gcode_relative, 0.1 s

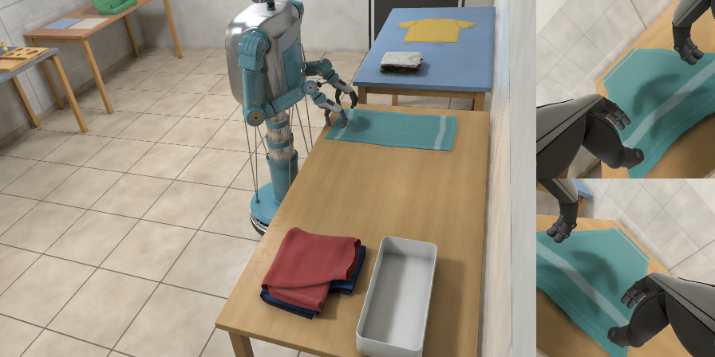R 341 -81 850, 4 0 -100, 100 0 4, 47, tips 15 16 124, 21 78 125, 4 78 125. L 339 105 851, 4 0 -100, -100 0 -4, 48, tips 15 -15 124, 21 -78 126, 4 -78 126. Base. Camera 933 -1927 1971, -39 71 -58, 91 39 -13

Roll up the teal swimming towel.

T1 G91 G1 X0.0 Y0.2 Z-0.4 A0.0 B0.0 C0.0 S47.3
